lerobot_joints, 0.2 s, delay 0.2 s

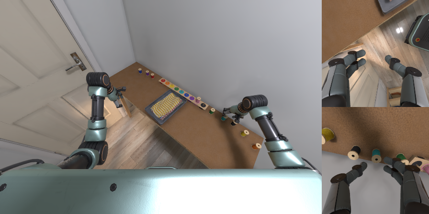R joints 2 43 99 36 -85 -62, 482 -470 94, 24 -10 -96, 39 92 0, 38, tips 0 -28 146, 12 27 147, -12 27 147. L joints 21 8 103 13 -111 18, 544 262 173, 22 -6 -97, -95 -25 -20, 44, tips 0 31 146, 12 -30 146, -12 -30 147. Torso joints 763. Base. Head 0 56. Camera 124 -1 732, 56 0 -83, 0 -100 0
{"right_j1.pos": 1.8, "right_j2.pos": 43.0, "right_j3.pos": 98.6, "right_j4.pos": 36.0, "right_j5.pos": -84.5, "right_j6.pos": -61.5, "right_grip.pos": 30, "right_thumb_x.pos": 0.0, "right_thumb_y.pos": -27.8, "right_thumb_z.pos": 145.7, "right_index_x.pos": 11.5, "right_index_y.pos": 27.0, "right_index_z.pos": 146.8, "right_middle_x.pos": -11.5, "right_middle_y.pos": 26.6, "right_middle_z.pos": 146.7, "left_j1.pos": 21.3, "left_j2.pos": 8.4, "left_j3.pos": 103.3, "left_j4.pos": 12.9, "left_j5.pos": -111.4, "left_j6.pos": 18.2, "left_grip.pos": 35, "left_thumb_x.pos": 0.0, "left_thumb_y.pos": 31.0, "left_thumb_z.pos": 145.6, "left_index_x.pos": 11.5, "left_index_y.pos": -30.2, "left_index_z.pos": 146.3, "left_middle_x.pos": -11.5, "left_middle_y.pos": -30.1, "left_middle_z.pos": 146.9, "t1.pos": 763.1, "forward.pos": 0.0, "left.pos": 0.0, "turn_left.pos": 0.0, "pan.pos": -0.1, "tilt.pos": 56.1}

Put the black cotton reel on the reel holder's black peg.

{"right_j1.pos": -3.2, "right_j2.pos": 50.0, "right_j3.pos": 94.5, "right_j4.pos": 42.2, "right_j5.pos": -76.5, "right_j6.pos": -59.7, "right_grip.pos": 30, "right_thumb_x.pos": 0.0, "right_thumb_y.pos": -27.9, "right_thumb_z.pos": 145.7, "right_index_x.pos": 11.5, "right_index_y.pos": 26.6, "right_index_z.pos": 146.7, "right_middle_x.pos": -11.5, "right_middle_y.pos": 26.7, "right_middle_z.pos": 146.6, "left_j1.pos": 21.3, "left_j2.pos": 8.4, "left_j3.pos": 103.2, "left_j4.pos": 12.8, "left_j5.pos": -111.4, "left_j6.pos": 18.2, "left_grip.pos": 35, "left_thumb_x.pos": 0.0, "left_thumb_y.pos": 31.5, "left_thumb_z.pos": 145.6, "left_index_x.pos": 11.5, "left_index_y.pos": -30.5, "left_index_z.pos": 146.3, "left_middle_x.pos": -11.5, "left_middle_y.pos": -30.3, "left_middle_z.pos": 146.8, "t1.pos": 763.1, "forward.pos": 0.0, "left.pos": 0.0, "turn_left.pos": 0.0, "pan.pos": -0.1, "tilt.pos": 56.1}
